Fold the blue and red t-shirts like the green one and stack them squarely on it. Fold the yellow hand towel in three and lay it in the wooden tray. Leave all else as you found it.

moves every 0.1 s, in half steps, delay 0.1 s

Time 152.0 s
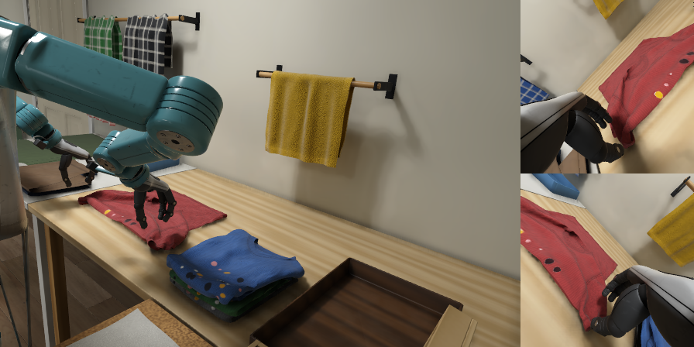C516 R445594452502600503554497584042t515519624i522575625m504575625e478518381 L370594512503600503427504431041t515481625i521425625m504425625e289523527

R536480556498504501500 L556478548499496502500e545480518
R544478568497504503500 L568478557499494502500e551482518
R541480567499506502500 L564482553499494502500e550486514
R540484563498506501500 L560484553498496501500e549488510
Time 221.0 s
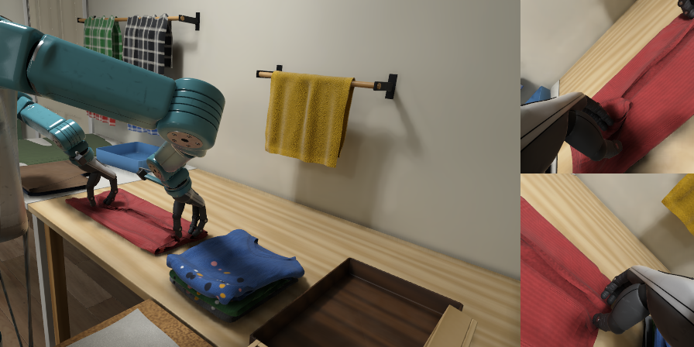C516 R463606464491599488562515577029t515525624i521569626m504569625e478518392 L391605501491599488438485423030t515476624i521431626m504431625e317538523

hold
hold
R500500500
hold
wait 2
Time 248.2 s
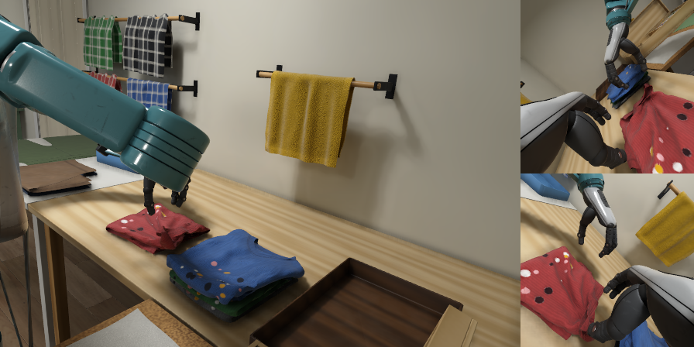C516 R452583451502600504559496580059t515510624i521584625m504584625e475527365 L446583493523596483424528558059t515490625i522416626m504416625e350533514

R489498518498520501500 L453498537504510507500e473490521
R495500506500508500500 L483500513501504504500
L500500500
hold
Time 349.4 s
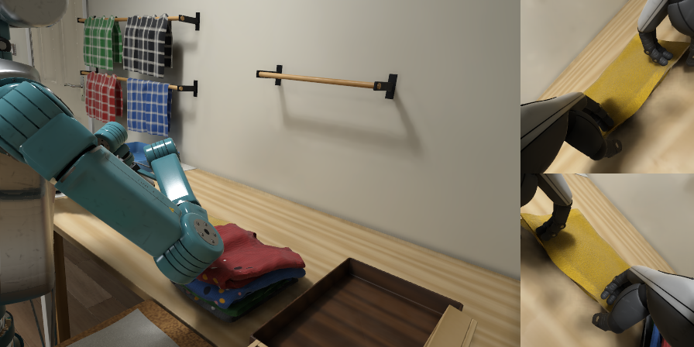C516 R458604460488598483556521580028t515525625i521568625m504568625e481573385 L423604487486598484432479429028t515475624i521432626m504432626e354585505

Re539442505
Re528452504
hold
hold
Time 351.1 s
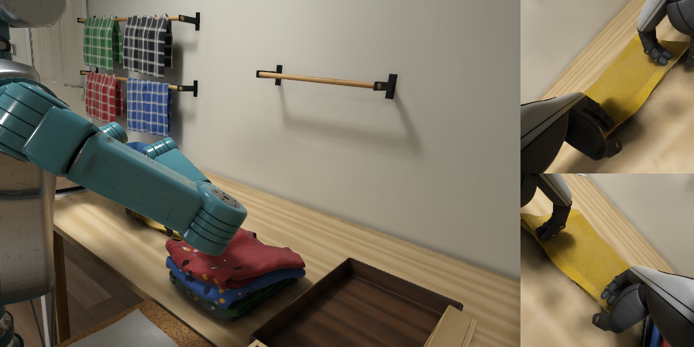C516 R458604460488598483556521580028t515525625i521568625m504568625e489561386 L423604487486598485432479429028t515475624i521432626m504432626e358565524

R497494503507488496500t500496500i500505501m500504500 L504494499505492496500t500504500i500496500m500496500
R494488506513474494500t500498500i500503501m500502500 L508488498510482493500t500502500i500498500m500498500
R494486506515472493500t500493500i500507500m500507500 L510486497512480490500t500507500i500493500m500493500e526500490
R496488507515476493500t500499500i500501500m500501500 L510488499512482490500t500501500i500499500m500499500e526492496
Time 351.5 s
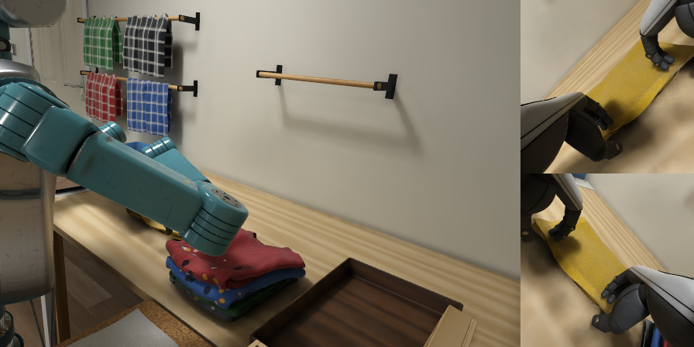C516 R458602461493599488547514587034t515523625i521571626m504571626e489560384 L424602487490599488438485423033t515477625i521429626m504429626e360566523

R496492507514480491500t500494500i500505500m500506500 L509490501514486490500t500506500i500494500m500494500e522492497
R500496506512486492500t500499500i500501500m500501500 L507494502514490491500t500501500i500499500m500499500
R502498506513494494500t500493500i500506500m500506500 L505498503512496492500t500506500i500494500m500494500
R504500505513498496500t500499500i500501500m500501500 L506502505512498492500t500501500i500499500m500499500
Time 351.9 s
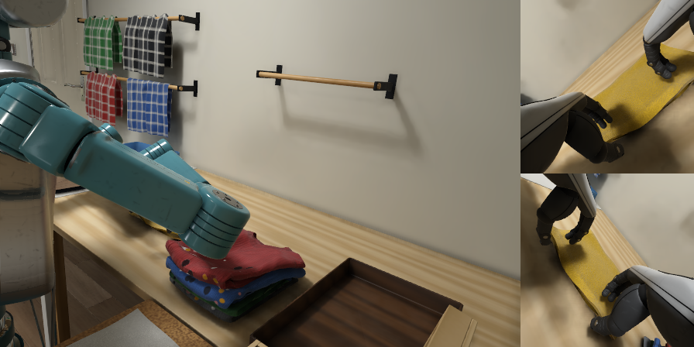C516 R457601463499600497535503593042t515519625i521575626m504575626e490560381 L426600487498600497444497417041t515481625i521425626m504425626e364565522

R506502505513500496500t500494500i500506500m500505500 L506504506512500490500t500506500i500494500m500494500
R506504505513500494500t500499500i500501500m500501500 L506504506512500492500t500501500i500499500m500499500
R506506506513500494500t500494500i500506500m500506500 L504506507510500493500t500506500i500494500m500494500
R506508506513500496500t500499500i500501500m500501500 L504508507510500493500t500501500i500499500m500499500
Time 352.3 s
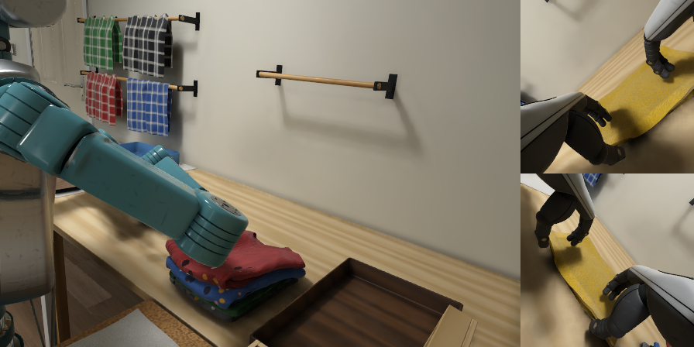C516 R459601464503600507535492593050t515514625i521580626m504579626e490561377 L428601489504600506445507417050t515485625i521421626m504420626e365565521

R506512506513502496500t500494500i500505500m500506500 L507512508512500492500t500506500i500494500m500495500
R507514508513500496500 L506512506512500492500
L504508505
R502502501 Li500499499m500498499
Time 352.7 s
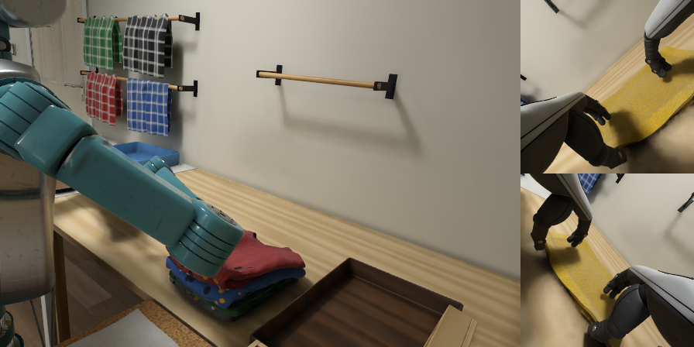C516 R460603466506599516535483592061t515509625i521584626m504585626e488563374 L429603491510599514445517418060t515491625i521415626m504416626e365566521

hold
hold
R500502500 L499502498
R500508500e500498500 L500508500
R500514500e499500498 L500514500
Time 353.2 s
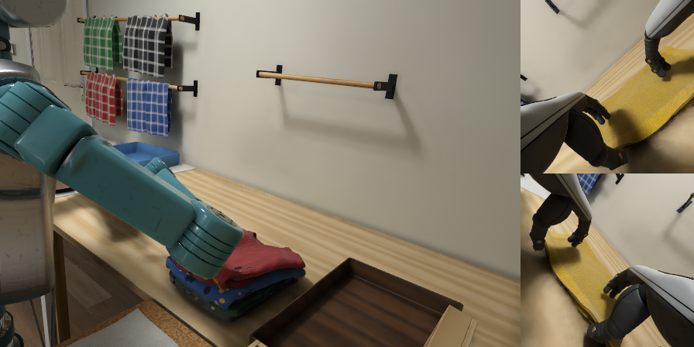C516 R460604466506599516535483592062t515508625i521585626m504586626e488563373 L429604491510598514445517418062t515492625i521415625m504414625e365566521

R500516500e498504499 L500518500
R500518500e497508497 L500518500
R500518500e495506497 L500518500
R500516500e495506497 L500516500
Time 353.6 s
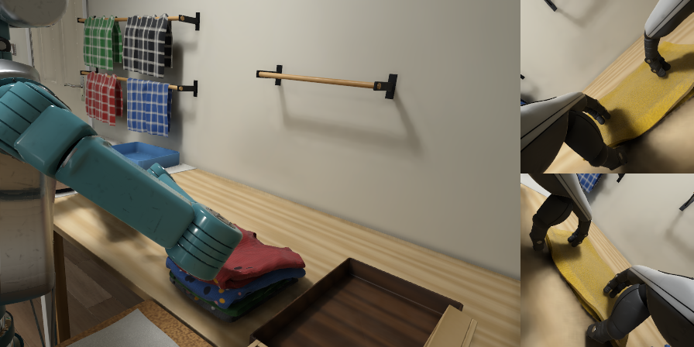C516 R460607466506599516535483592062t515508625i521585626m504586626e488564373 L429607491510599514445517418062t515492625i521415625m504414625e364567520

R500510500e498504499 L500510500
Re500502500
hold
Lt501501500
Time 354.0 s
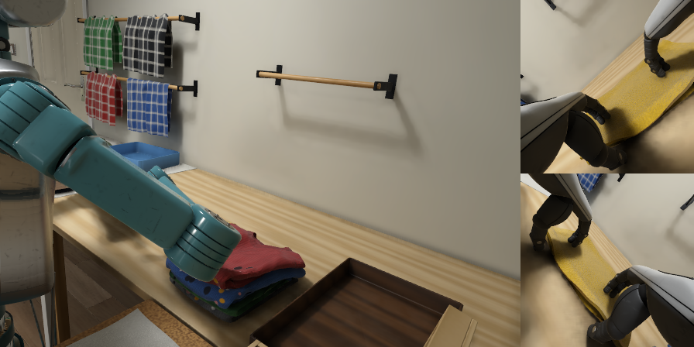C516 R460608466506599516535483592062t514508625i521585626m504586626e487565373 L429608491510599514445517418062t514491624i521415625m504414625e364567520

Rt501502500i500498500m500497500 Lt501498500i500502500m500503500
R499506498i500499500m500498500 Lt501496500i500504500m500501500
Rt501509499i499495499m500496499 Lt501489500i500508500m500503500
Rt502517498i499490499m500494499 L500506500t502482498i500512499m500505499
Rt502517498i500489499m500494499 Lt501486499i500508500m500505500
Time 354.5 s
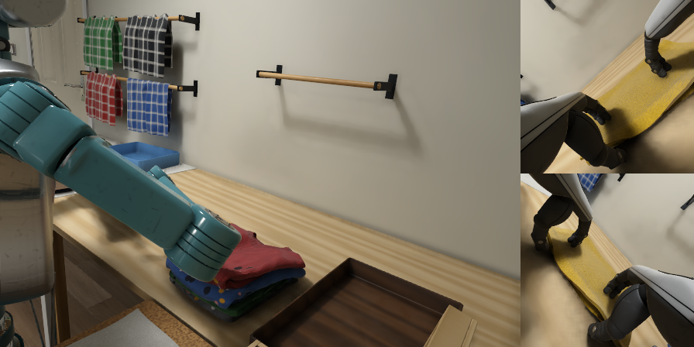C516 R460608466506599516535483592056t515512624i521582625m504583625e487565373 L429608491510599514445517418054t515487624i521420625m504416625e363567520

Rt501514498i500490499m500492499 Lt500504500i500497500m500502500
R499502498t499491501i500505500m500501500 L498502499m500501501
Ri500508501m500503501 Li500493501m500500501
Ri500509501m500505502 Lt499508501i500495501
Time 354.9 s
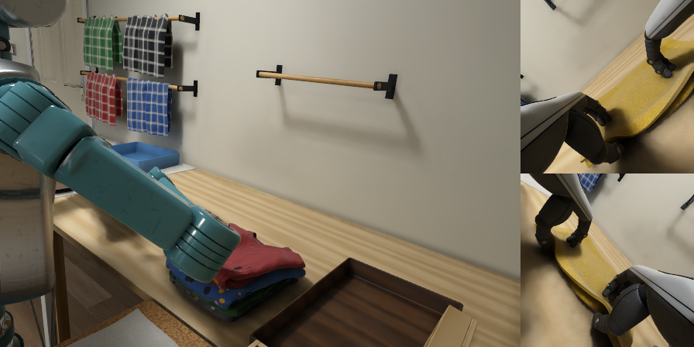C516 R460609466506598516535483592041t516522623i521576625m504578625e487565372 L429609491510598514445517418047t516482624i521421625m504419625e364568520

Rt500492501i500506500m500503501 L499504498t499507500
Rt500493501 Lt499508501
hold
Rt500498500i500499500m500497500 Lt500503501i500501500m500503500
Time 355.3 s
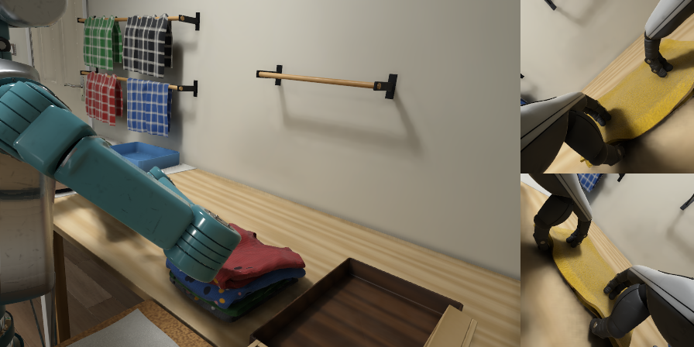C516 R460609466506598516535483592052t515516624i521584625m504582626e487565372 L429608491510598514446517418052t515485624i521417626m504419626e364568520

Rt500499500i500495500 Lt500501500i500504500
R499504498 Lt500499500
R499504498t500502500i500499500m500499499 L498506499t500498499i500501499m500502499
Rt500507499i500497500m500497499 Lt501491499i500504499m500504499
Rt500511499i500494500m500496499 Lt501486498i500507499m500506499
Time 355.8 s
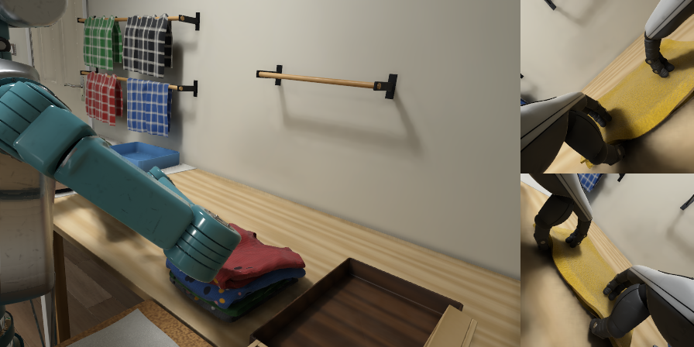C516 R460609466506598516535483592049t515516624i521580625m504579626e487565372 L429609491510599514445517418048t515484624i521420626m504421626e364568520

Rt501513498i500493499m500495499 Lt501487498i500508499
R499502498t501516497i500489499m500493499 Lt501486497i499510499m500507499
Rt501509498i500492499 L499502498t500494499i499506499
R501502498t500505499m500495500 Lt500498500m500504500
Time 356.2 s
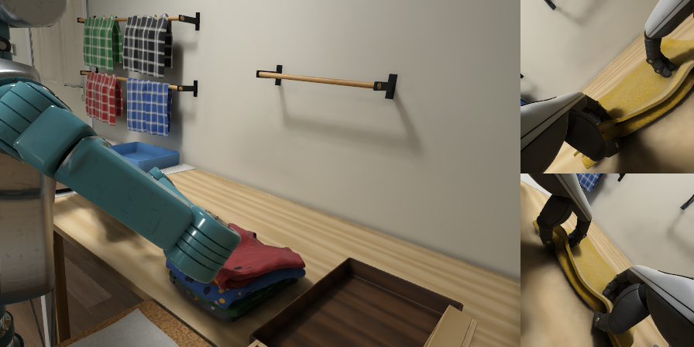C516 R460609466506598516535483592030t516529623i521574625m504575624e487565372 L429609491510598514445517418028t516470622i521427625m504427625e363568520

R501502498t499500501m500496500 L498502499t499502501i500501500m500503500
Rt499497501i500499500 Lt499504502i500500501
R499502498500502500500t499496501m500498500 Lt499504502i500499501
Rt500496501 Lm500501500
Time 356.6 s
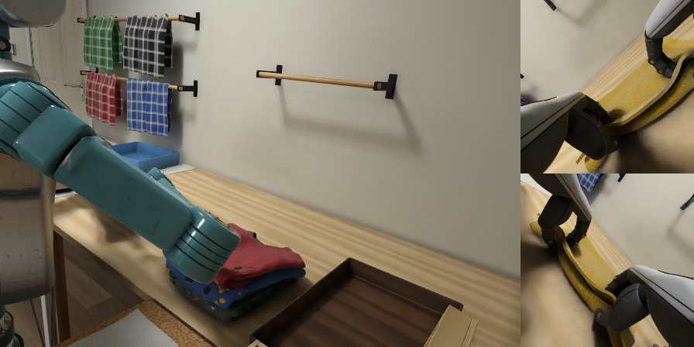C516 R460609465506598516534482592023t516533622i521570625m504571624e487565372 L429609490510598514445518418024t516469623i521430625m504430624e364568520

Rt500496501i500500501 L499502498t500503500
Rt500494502m500500501 Lt500504500m500500501
R501502498t499496501i500501500m500501500 Lt500501500m500499500
Rt500504500i500497500m500499500 L498502499t500495500i500502500m500501500
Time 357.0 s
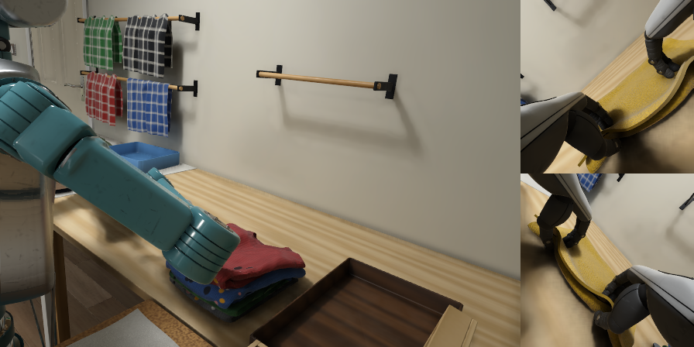C516 R460609465506598517535482592028t516528624i521571625m504571625e487565372 L429609490510598514445518418029t515473624i521429625m504430625e364568519

Rt501511498i500493499m500496499 Lt501489498i500506499m500502499
Rt501513497i499491498m500495499 Lt501484496i500510498m500505499
Rt501512497i499491498m500494499 Lt501485496i500510498m500505499
R499502498t500510497i499491498m500494499 Lt501488496i500509498m500505499
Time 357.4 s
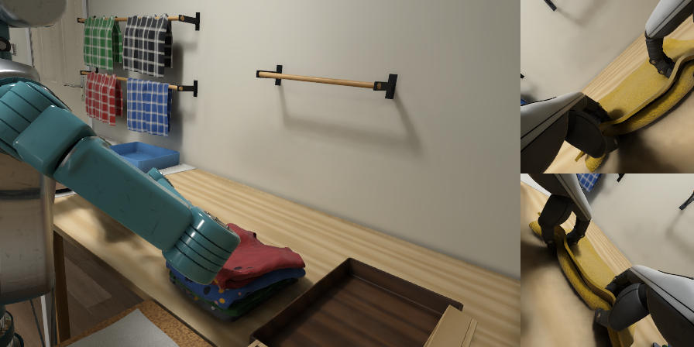C516 R460609465506598517535482592019t516534623i521568625m504570625e487565371 L428609490510598514445518418018t516465622i521433625m504431624e364568519

Rt500509497i500491498m500495499 L498504499t501490497i500508498m500505499
R499504496t500509497i500491498m500494499 Lt501490496i499509497m500505499
Ri500491497
L498502499t500490497i499509498
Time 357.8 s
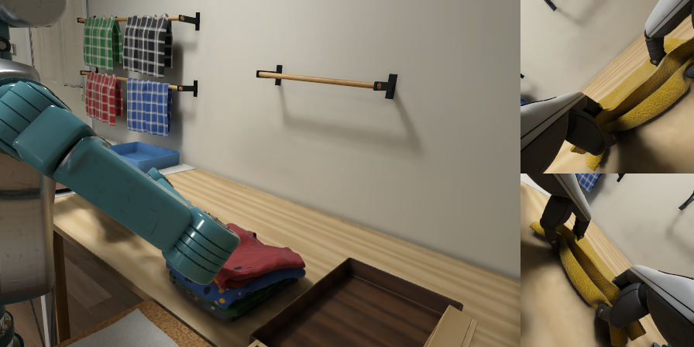C516 R460609465506598517535482592008t517542621i521563624m504565624e487565371 L428609490511598514445518418009t517460621i521436624m504435623e364568519

Rt500508497i499491497m500495498
Rt500509497i499490498 L498504499t501489496m500504499
R501504498i499490497m500494498 L498504499i500510497m500505499
R501504496 Lt501488495i500511497m500506499
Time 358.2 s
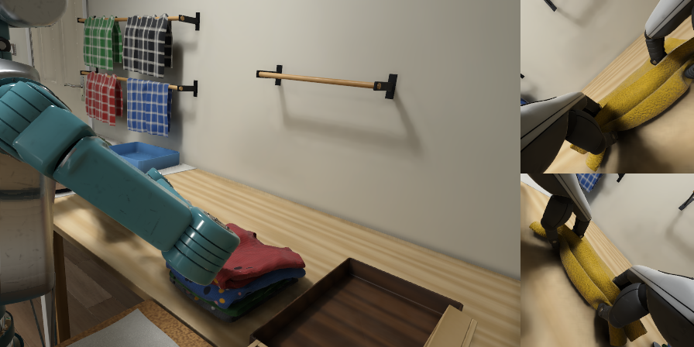C516 R459609465506598517535482592007t517542621i521563624m504564624e487565371 L428609490511598514445518418008t516459622i520436624m504435624e364568519

Rt500510496i500489497 L498504499
hold
L497504497
R501506496m500494498 Lt501487495m500505499
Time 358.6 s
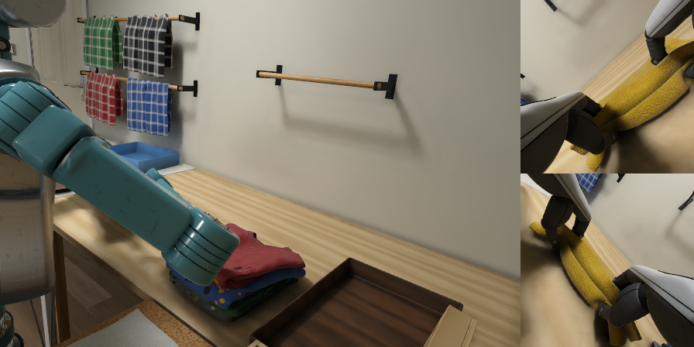C516 R459609464506598517535482592006t517542621i521563625m504564624e487565371 L428609489511598514445518418008t517460622i521437625m504437624e364568519

Rt500511496i499489496 Li500511497
hold
hold
L498504501i499511496m500506498
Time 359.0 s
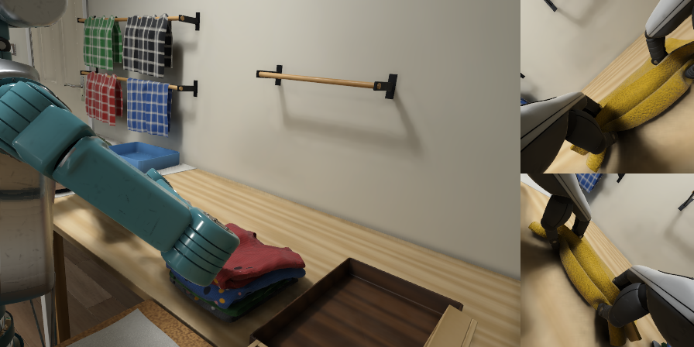C516 R459609464506598517535482592006t517542621i521563625m504564624e487565371 L428609489511598514445518418007t517460622i521437625m504437624e364569519

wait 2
R500498500500500500500 L498498501501500502500t501486495
R501492502502500499500 L499492502504500499500
R501488504504500499500 L499486504e506490505
R502482506505500496500 L502482506505500496500e508488506
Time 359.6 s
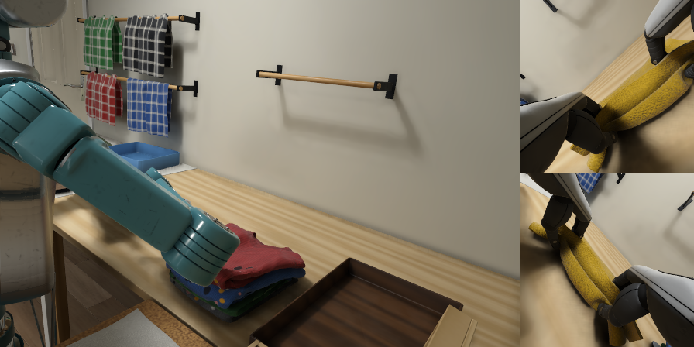C516 R459608464506598518535481592006t517543621i521563625m504563624e487565371 L428608489511598515445519419007t517459622i521438625m504438624e364568519

R502478506507500496500 L502480506507500496500i500511496e507490504
R502476506508500498500 L503478503507500496500e512484505
R504476505508500498500 L508474500505500496500e534448517
R506474506510500497500 L508474506507500496500e554412525
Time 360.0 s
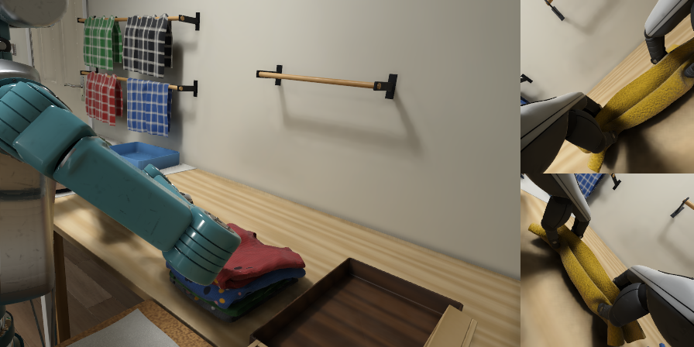C516 R460604465508597522534476591005t516543621i521563625m504563624e487565370 L428604490514597519446524419006t517459622i521437625m504438624e366566520

R507470508510500497500i500488496 L506472513509498495500e546416521
R507468510511500496500 L506468513509498495500e537430512
R509466510511500495500m500494498 L507464510509500495500e533430507
R511464509511500495500 L510464512510500493500e532428503
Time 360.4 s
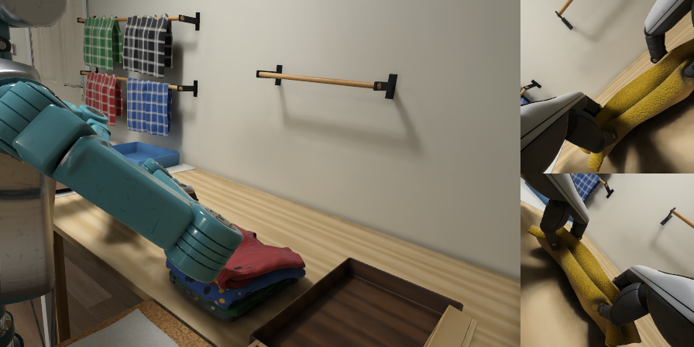C516 R461598468511595529534469589005t517543621i521562625m504563624e488563370 L430598492517595525447530421006t517459622i521437625m504438624e375549524

R512460513513500496500 L510462514512500492500e531430499
R510462514513500496500 L510462514511500495500e526438496
R507476508 L507476508507500496500e514462498
Rt501511496
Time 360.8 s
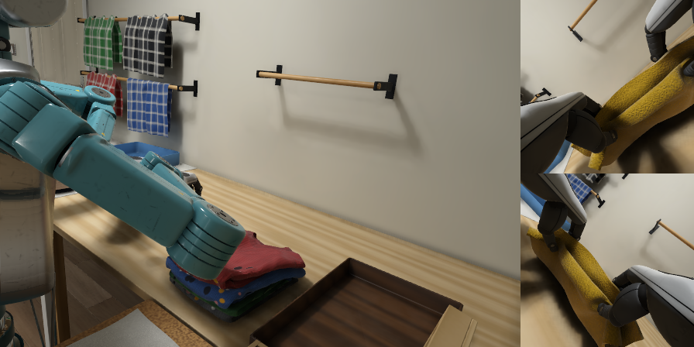C516 R464589470514592537533460586005t517543621i521563625m504563625e489561370 L432590495522592533449539424006t517458622i521437625m504438624e382535524

R500500500502500499500 L500500500
L500500500
R500500500500500500500
R500500500
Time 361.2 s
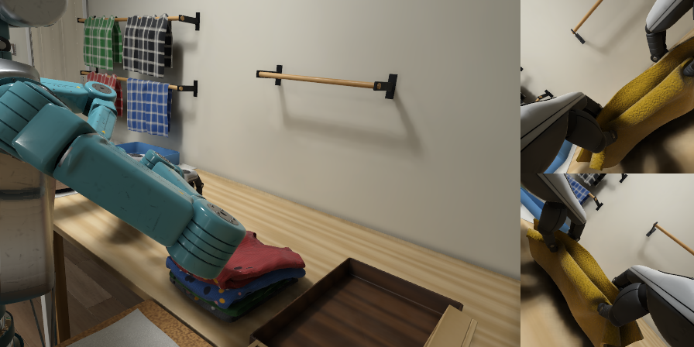C516 R464588471514591539533459585005t517543621i521563625m504563625e489561369 L433588496523591534449541424006t517458622i521437625m504438624e382533524

hold
hold
hold
hold
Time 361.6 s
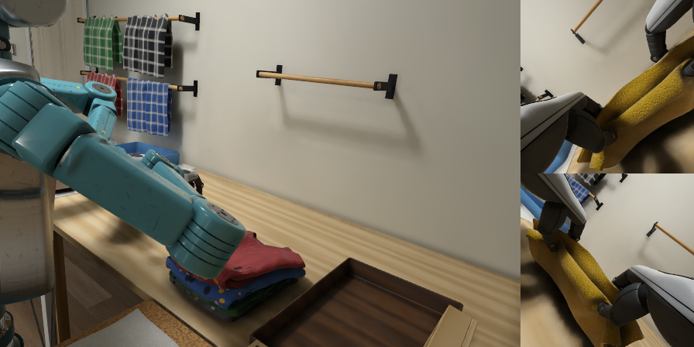C516 R464588471514591538533459585005t517543621i521563625m504563625e489561370 L433588496523591534449541424006t517458622i521437625m504438624e382533524

hold
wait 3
R507482508504500499500 L507482508506500498500
R514464519510500497500 L514464519509500495500
R516456524511502496500 L516454524509502495500
